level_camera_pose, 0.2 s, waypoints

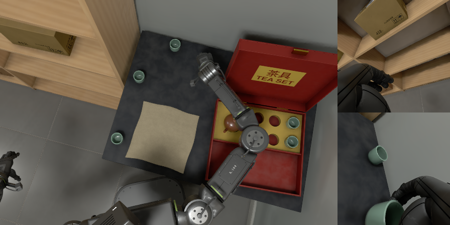R 163 1183 494, 27 96 10, -34 0 94, 44, tips 13 10 105, 20 66 105, 5 67 105, -8 34 50, -18 33 45. L -587 1134 51, 0 100 0, 21 0 -98, 81, tips 13 10 103, 18 -89 104, 3 -90 105, -11 -90 102, -24 -88 86. Base. Camera 1293, 0 97 23, 100 0 0
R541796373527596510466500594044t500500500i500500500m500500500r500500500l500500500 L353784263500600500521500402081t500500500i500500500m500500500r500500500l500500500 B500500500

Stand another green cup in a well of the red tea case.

R543789355526596511460501591030t501519497i499490499m500490498r500501499l500501499
